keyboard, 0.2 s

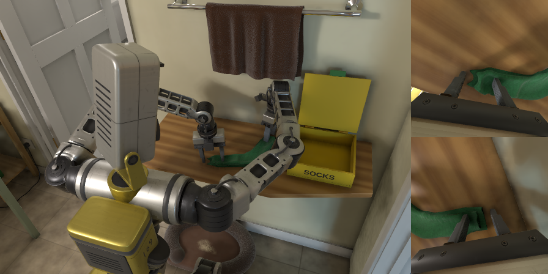R 195 800 973, -12 99 -1, 58 8 81, 48. L -33 801 858, 8 100 0, 100 -8 -4, 60. Base. Camera 816, -5 63 78, 100 8 0

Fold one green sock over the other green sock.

R> f3 s1 L> a1 f1
